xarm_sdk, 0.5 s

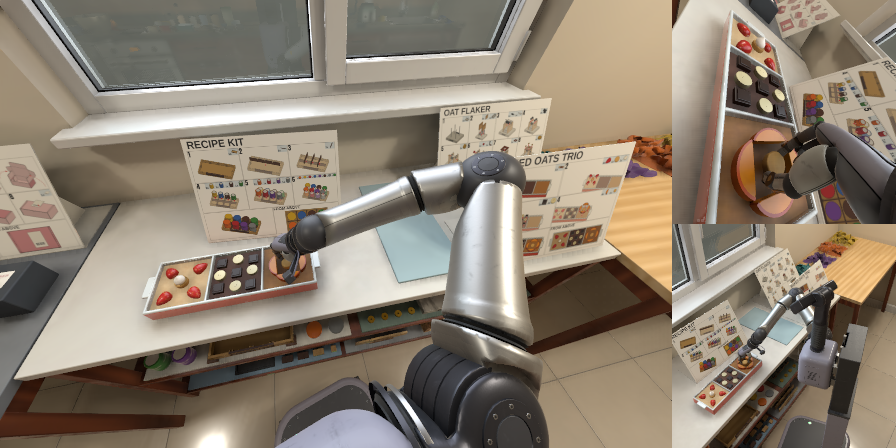R 461 -52 52, 0 0 -100, 86 51 0, 15, tips 13 20 104, 13 58 105, 6 38 54, -9 35 48. Base. Head -26 49. Camera 121 -35 568, 59 -28 -76, -43 -90 0
arm.set_servo_cartesian([460.8, -52.4, 52.3, 180.0, -0.2, 120.8])
arm.set_gripper_position(157)
arm.move_thumb(13.0, 20.3, 104.4)
arm.move_index(12.9, 57.8, 105.5)
arm.move_middle(5.7, 37.6, 54.2)
arm.move_ring(-8.6, 35.5, 48.1)
base.move(0.0, 0.0, 0.0)
head.move(-25.5, 49.1)

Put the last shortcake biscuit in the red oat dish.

arm.set_servo_cartesian([460.6, -52.4, 47.5, 179.9, -0.2, 120.8])
arm.set_gripper_position(0)
arm.move_thumb(12.9, 27.3, 102.7)
arm.move_index(13.7, 50.7, 104.1)
arm.move_middle(5.7, 37.7, 54.1)
